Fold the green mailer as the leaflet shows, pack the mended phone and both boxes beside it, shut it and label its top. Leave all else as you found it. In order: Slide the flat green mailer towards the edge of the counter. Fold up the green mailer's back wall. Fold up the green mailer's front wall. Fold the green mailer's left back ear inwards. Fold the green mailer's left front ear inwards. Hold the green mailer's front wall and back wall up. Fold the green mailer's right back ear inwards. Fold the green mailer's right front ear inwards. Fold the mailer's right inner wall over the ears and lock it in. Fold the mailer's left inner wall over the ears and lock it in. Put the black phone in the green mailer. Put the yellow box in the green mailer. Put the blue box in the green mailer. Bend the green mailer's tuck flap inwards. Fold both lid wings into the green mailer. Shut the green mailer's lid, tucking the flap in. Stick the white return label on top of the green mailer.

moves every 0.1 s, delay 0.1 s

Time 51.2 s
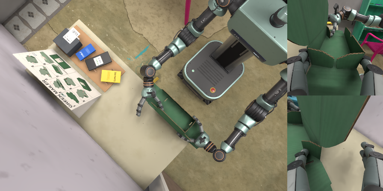C582 R510855278507534406407467481126t500422644i512574647m488574647e565839386 L564857256431527567568495573116t500568647i512436648m488434648e654829278

R499499512
R493499519t500502502
R487500525500499499500t500503502
R488501531503490496500t500503502
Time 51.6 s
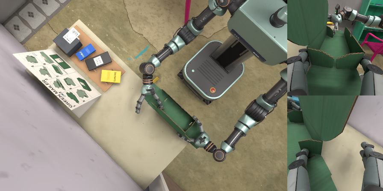C582 R508855283507534406407468481126t500422645i512574647m488574647e565840390 L564857256431527567568495573116t500568647i512436648m488434648e654829279

R493502535507479492500t500502501
R497500534508474490500t500501500
R499500530508475489500
R501499521506481492500
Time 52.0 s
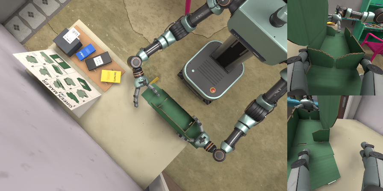C582 R506856298541540418415483449126t500425646i512574647m488574647e548828391 L564857256431527567568495573116t500568647i512436648m488434648e654829279

hold
hold
hold
R514501513
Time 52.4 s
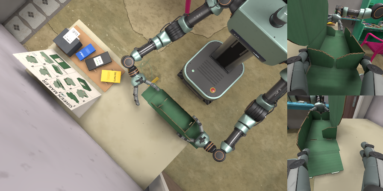C582 R506856300548541423419487443126t500425646i512574647m488574647e545825389 L564857256431527567568495573116t500568647i512436648m488434648e654829279

R527504526
R534505529
R530503510
R522503487
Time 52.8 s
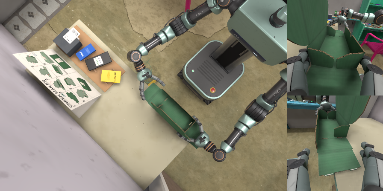C582 R516858309548541422419487443126t500425646i512574647m488574647e552834400 L564857256431527567568495573116t500568647i512436648m488434648e654829279

R504501473
R487498471
R482497476
R487498480
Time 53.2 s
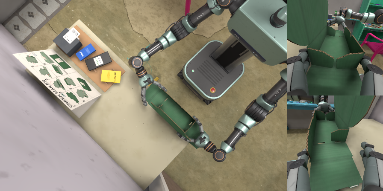C582 R516858299549541423419487443126t500424645i512574647m488574647e553833393 L564857256431527567568495573116t500568647i512435648m488434648e654828278

R494498481 Lt500491502i500504501m500514503
R499497479t500502501
R504498479500501500500
R509498480t500503501
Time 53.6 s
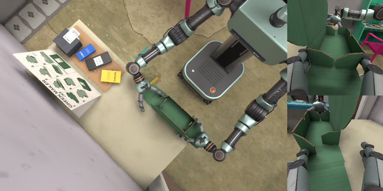C582 R514858290549541423419487442126t500423645i512574647m488574647e549827384 L564857256430527566568495573116t500567647i512435648m488434648e654829279

R513499483t500504501
R518497485t500506502
R522498488t500508503
R522500494t500505502
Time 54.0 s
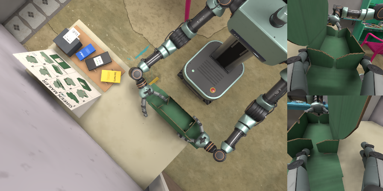C582 R519858283549541423419487442126t500425645i512574647m488574647e552826379 L564857256431527567568495573116t500567647i512435648m488434648e654829278

R515499498
R505499500
R495499502t500499500
R488499504t500498500
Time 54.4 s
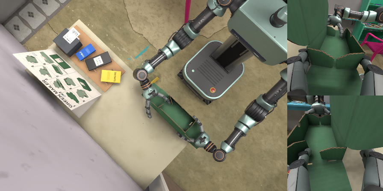C582 R524858282548541422419487443126t500429647i512574647m488574647e556830380 L564857256431527567568495573116t500567647i512435648m488434648e654829279

R482499509t500497499
R478497516500500501500t500497499
R480490527499502505500t500497499
R486483535498504509500t500498499
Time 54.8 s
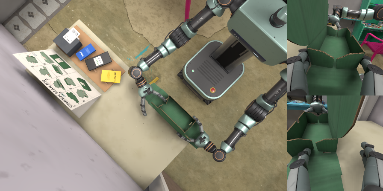C582 R515858286548541422419486443126t500426646i512574647m488574647e551827380 L564857256431527567568495573116t500568647i512435648m488434648e654828278

R491482536498505509500
R496487522498503506500
R499495508
R501499500500500500500
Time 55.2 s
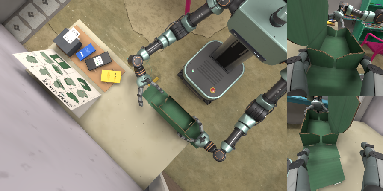C582 R512852298539544419418476448126t500425645i512574647m488574647e552833394 L564857256431527567568495573116t500568647i512435648m488434648e654829279

hold
hold
R500498506498496504500t500505500i500495500m500495500
R499499512496491509500t500512500i500488500m500488500
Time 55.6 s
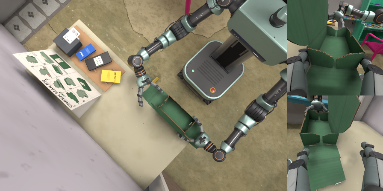C582 R512852298540544419419475447126t500426646i512573647m488573647e552833394 L564857256431527567568495573116t500568647i512435648m488434648e654829279

R498499517494486513500t500512500i500489500m500489500
R499499519493484516500t500510500i500489500m500489500
R498499522492481518500t500507500i500489500m500489500
R498500525491479521500t500506500i500489500m500489500
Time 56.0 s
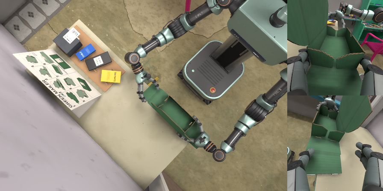C582 R511852306548546425441453434101t500440646i512558647m488558647e548830396 L564857256431527567568495573116t500568647i512435648m488434648e654829279

R497499526490478522500t500505500i500489500m500489500
R498499526490477523500t500506500i500489500m500489500
R498499526490476523500t500507500i500489500m500489500
R498500526490477523500t500507500i500489500m500489500
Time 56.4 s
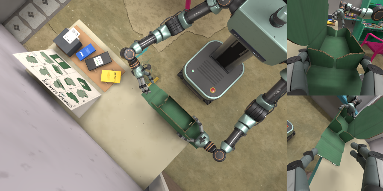C582 R510853316554551433478432430082t500446646i512546647m488546647e545828398 L564857256431527567568495573116t500568647i512435648m488434648e654829279

R497499524490479521500t500509500i500489500m500489500
R498499523490479520500t500509500i500488500m500488500
R498499519491482518500t500509500i500488500m500488500
R498501515492485515500t500509500i500494500m500494500
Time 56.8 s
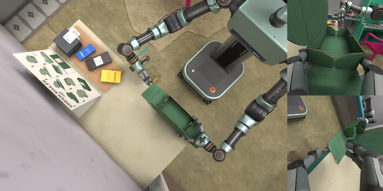C582 R508853326557559443523422442056t500458646i512531647m488531647e543826401 L564857256431527567568495573116t500568647i512435648m488434648e654829279

R498510509493488511500t500511499i500495499m500495499
R498521504493491508500t500512499
R498528500494494506500t500501499i500497499m500497499
R499530500496495505500t500504499i500494499m500494499
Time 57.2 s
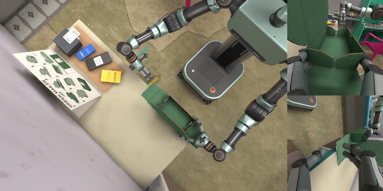C582 R507859329557561445540421454041t500469645i512527646m488527646e542826401 L564857256431527567568495573116t500568647i512435648m488434648e654829279

R500527499497497503500t500502500i500501500m500501500
R502523499498499500500t500506500i500498500m500498500
R504518498498500499500t500502501i500502501m500502501
R505514497498500498500t500501500i500498500m500498500
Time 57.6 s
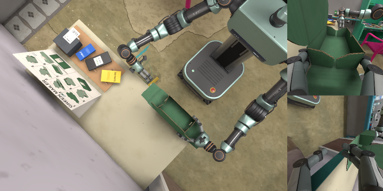C582 R507871328558560444543420459035t500472645i512525646m488525646e543826398 L564857256431527567568495573116t500568647i512435648m488434648e654829279

R507505494t500506499i500495499m500495499
R509495492499501499500t500502500i500501500m500501500
R511485491
R511479492t500498501
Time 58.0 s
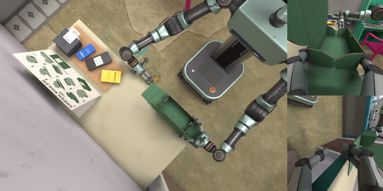C582 R509872325558558443541418460030t500475645i512523646m488522646e544827397 L564857256431527567568495573116t500568647i512435648m488434648e654829279

R510478493499500499500
R509479493m500507502 L499499503500500500500
R508480493m500508503 L499499503
R508479492499499499500i500502501m500509503 L499499503
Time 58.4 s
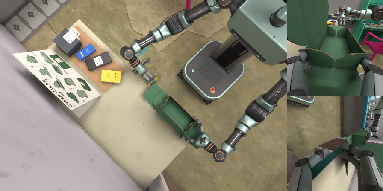C582 R512863323558557442541418460032t500473646i512524646m488521645e546828399 L565857255431528567569496573116t500568647i512435648m488434648e654828278

R509477486497499500500
R509475480496499501500m500506501
R507483485
Rm500502500
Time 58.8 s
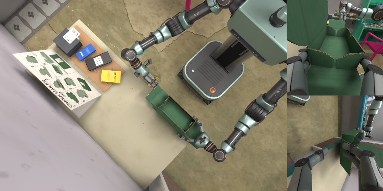C582 R515854316559554440541416465037t500473646i512526647m488529648e546828396 L564857256431528567568495573116t500568647i512435648m488434648e654829278

Rm500500499
Rm500499500
R501498499m500498500 Lt500493501i500502500m500510502
R501495493499500501500m500498500 Lt500498501i500501500m500503501
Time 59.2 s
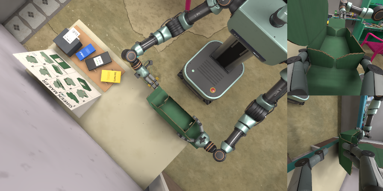C582 R515853316559554440541416464037t500473646i512526647m488529647e546828396 L564857256431528567568495573116t500568647i512435648m488434648e654829279

R501492486 Lt500501500i500499500m500499500
R501490480499500502500m500498499 Lt500502500i500498500m500498500
R502489477498501502500 Lt500503500i500497500m500498500
R508489473497501503500 Li500498501
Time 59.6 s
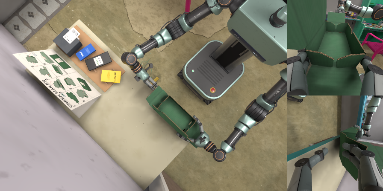C582 R515851310558554439543416466035t500473646i512526647m488526647e546827392 L564857256431527567568495573121t500570646i512432647m488431648e654829279

R514491471497500503500 Li500499501m500500501
R518493474 Lt500499501
R519496479i500500499
R518500485500500501500 Li500504502m500502501
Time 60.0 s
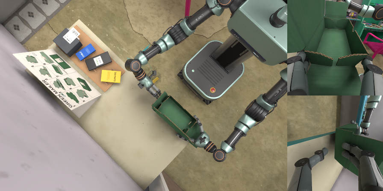C582 R521848298557554438545416469034t500473646i512524646m488525646e550827384 L564857256431527567568495573126t500574646i512428647m488429648e654829279

R517501488i500501500
R516501490501501501500 Lt500497501i500505502m500503501
R514501492502501502500i500504502 Lt500496502
R512502492504501505500i500507503m500506502 Li500506502m500503501
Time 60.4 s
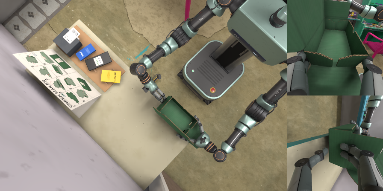C582 R526848294555556438546418467028t500473646i512518644m488519644e554830381 L565857255431528566568495573126t500574645i512427647m488429648e655829278

R510502492506501508500i500510504m500508503 Lt500495502i500507502
R509502492509502511500i500513504m500511504 Lt500494503i500509503m500504502
R509502492511502513500i500516504m500513504 Lt500493503m500505502
R509502491513502514500i500518505m500516505 Li500510504m500507503
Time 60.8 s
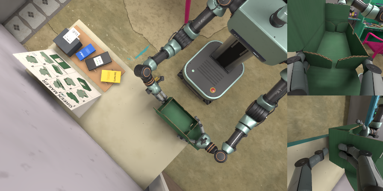C582 R527849293546568443555427459025t500473646i512516644m488517644e557830379 L566858254430528566568495574126t500575646i512427647m488427647e655829278

R510501491513502514500i500521505m500518505 Lt500492503i500511504m500508503
R510501491510502513500i500523505m500520505 Lt500491503i500512505m500509503
R510502491508502510500i500525505m500521504 Lt500491503i500514505m500510503
R510503491505501506500i500527505m500523504 Lt500491503i500515505m500511503
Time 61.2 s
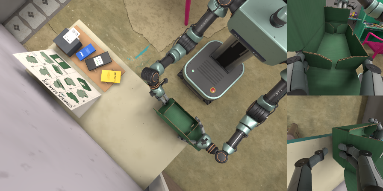C582 R527849292531583454566446447026t500473646i512516644m488517645e562830372 L567858253430528566567495574126t500574646i512425646m488427647e656828277

R509502492i500529505m500524504 Lt500491503i500516505m500512503
Ri500530505m500526504 Lt500490504i500516506m500511504
Ri500532505m500528504 Li500516505m500511504
R510503492501500500500i500534505m500529504 Lt500493503i500508503m500505502
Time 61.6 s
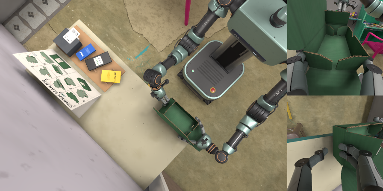C582 R527850292527586457567451445027t500473646i512517645m488518645e564830370 L567858253430528566567495574126t500575645i512427647m488429647e656828277

R515510488505500503500i500536504m500530503 Lt500490503i500508502
R520517482510500507500i500537504m500532503 Lt500485504i500510503m500510502
R524521479514500509500i500538503m500532502 Lt500482506i500514505m500514504
R501500499500500500500t500502500i500538504m500532504 L501500500500500500500t500485505m500515505
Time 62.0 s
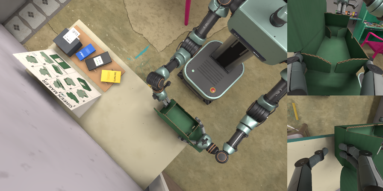C582 R529851291518592466571464439025t500473646i512515643m488517644e568827363 L567857254430528565567495574126t500572646i512423645m488425645e656828277

R498501500497500497500i500542505m500535505
Ri500536502m500529502 Li500514505
Ri500525500m500518500
Ri500523500m500515500
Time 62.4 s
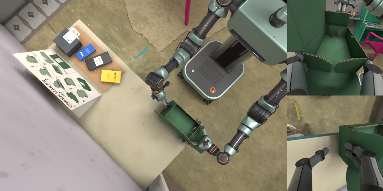C582 R526851291521591464570461440041t500475646i512532649m488534648e566828366 L568858251429528565566496575126t500572646i512426646m488427646e657828276

Ri500521500m500513501
Ri500519500m500511501
R507501496i500518500m500509501 L494499508
Ri500517501m500507501
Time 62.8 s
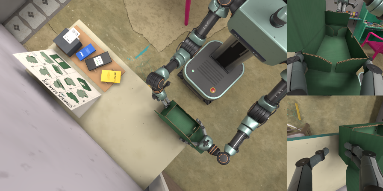C582 R527851291520591464570461440040t500475646i512531648m488533648e566828366 L569858251429528565566496575126t500572646i512426646m488427646e657828276

Ri500515501m500506501
Ri500515501m500505501
Ri500515501m500504501
Ri500514500m500504500
